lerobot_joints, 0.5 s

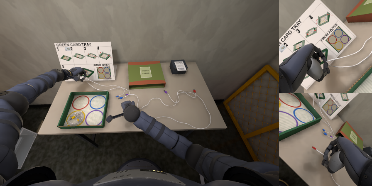R joints 18 3 -57 97 -7 -76 42, 435 79 888, 0 0 -100, 95 31 0, 0, tips 17 40 107, 19 53 108, 7 45 65, -10 42 57, -21 41 52. L joints 62 40 -89 36 139 -21 -59, 714 410 909, 22 -6 -97, -94 27 -22, 0, tips 18 -37 107, 19 -51 108, 7 -45 64, -10 -42 57, -22 -41 52. Torso joints 839. Base. Head 0 54. Camera 122 0 1541, 58 0 -81, 0 -100 0
{"right_j1.pos": 17.7, "right_j2.pos": 3.4, "right_j3.pos": -56.9, "right_j4.pos": 97.2, "right_j5.pos": -7.2, "right_j6.pos": -75.8, "right_j7.pos": 41.7, "right_grip.pos": 0, "right_thumb_x.pos": 17.4, "right_thumb_y.pos": 40.3, "right_thumb_z.pos": 107.3, "right_index_x.pos": 18.9, "right_index_y.pos": 52.8, "right_index_z.pos": 108.3, "right_middle_x.pos": 6.6, "right_middle_y.pos": 44.6, "right_middle_z.pos": 64.5, "right_ring_x.pos": -9.7, "right_ring_y.pos": 42.0, "right_ring_z.pos": 57.3, "right_little_x.pos": -21.5, "right_little_y.pos": 41.2, "right_little_z.pos": 51.9, "left_j1.pos": 62.3, "left_j2.pos": 40.1, "left_j3.pos": -89.1, "left_j4.pos": 36.0, "left_j5.pos": 138.9, "left_j6.pos": -21.5, "left_j7.pos": -59.5, "left_grip.pos": 0, "left_thumb_x.pos": 17.7, "left_thumb_y.pos": -36.6, "left_thumb_z.pos": 106.7, "left_index_x.pos": 19.1, "left_index_y.pos": -51.4, "left_index_z.pos": 108.2, "left_middle_x.pos": 6.6, "left_middle_y.pos": -44.7, "left_middle_z.pos": 64.4, "left_ring_x.pos": -10.1, "left_ring_y.pos": -42.3, "left_ring_z.pos": 57.3, "left_little_x.pos": -21.7, "left_little_y.pos": -41.4, "left_little_z.pos": 52.0, "t1.pos": 839.1, "forward.pos": 0.0, "left.pos": 0.0, "turn_left.pos": 0.0, "pan.pos": 0.0, "tilt.pos": 54.3}

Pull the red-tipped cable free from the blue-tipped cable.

{"right_j1.pos": 17.6, "right_j2.pos": 3.4, "right_j3.pos": -56.9, "right_j4.pos": 97.1, "right_j5.pos": -7.2, "right_j6.pos": -75.6, "right_j7.pos": 41.8, "right_grip.pos": 0, "right_thumb_x.pos": 17.8, "right_thumb_y.pos": 45.5, "right_thumb_z.pos": 104.5, "right_index_x.pos": 19.5, "right_index_y.pos": 48.1, "right_index_z.pos": 105.6, "right_middle_x.pos": 6.6, "right_middle_y.pos": 44.1, "right_middle_z.pos": 64.9, "right_ring_x.pos": -10.5, "right_ring_y.pos": 41.7, "right_ring_z.pos": 57.7, "right_little_x.pos": -20.8, "right_little_y.pos": 41.0, "right_little_z.pos": 52.0, "left_j1.pos": 61.8, "left_j2.pos": 39.8, "left_j3.pos": -88.2, "left_j4.pos": 35.4, "left_j5.pos": 138.7, "left_j6.pos": -21.6, "left_j7.pos": -59.9, "left_grip.pos": 0, "left_thumb_x.pos": 17.5, "left_thumb_y.pos": -41.1, "left_thumb_z.pos": 104.3, "left_index_x.pos": 19.9, "left_index_y.pos": -46.8, "left_index_z.pos": 105.8, "left_middle_x.pos": 6.6, "left_middle_y.pos": -44.2, "left_middle_z.pos": 64.8, "left_ring_x.pos": -10.5, "left_ring_y.pos": -41.7, "left_ring_z.pos": 57.8, "left_little_x.pos": -21.2, "left_little_y.pos": -41.1, "left_little_z.pos": 52.2, "t1.pos": 788.3, "forward.pos": 0.0, "left.pos": 0.0, "turn_left.pos": 0.0, "pan.pos": 0.0, "tilt.pos": 54.3}
